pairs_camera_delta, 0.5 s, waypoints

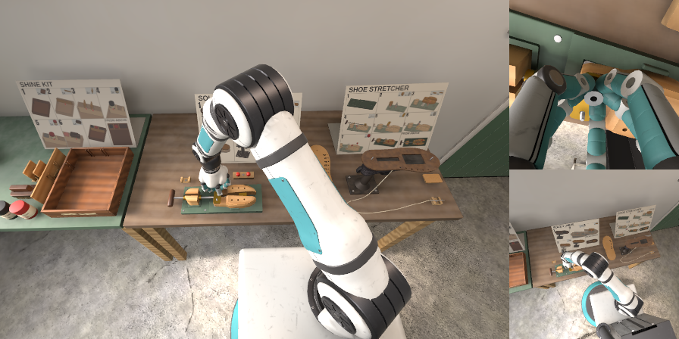R -146 72 965, 0 54 84, 82 48 -31, 13, tips 0 -13 145, 13 -1 146, 9 11 146, -6 15 147, -11 -10 146. Base. Camera 917, 0 -54 -84

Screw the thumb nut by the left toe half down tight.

position x=+1 y=-1 z=+0 rotation rx=-0.1 ry=+0.1 rz=+0.1 grip=+3 thumb thumb_x=+0 thumb_y=-3 thumb_z=+0 index index_x=+1 index_y=-1 index_z=+0 middle middle_x=-1 middle_y=+2 middle_z=+0 ring ring_x=-1 ring_y=+1 ring_z=+0 little little_x=-5 little_y=+1 little_z=+1 | base forward=+0 left=+0 turn_left=+0.0
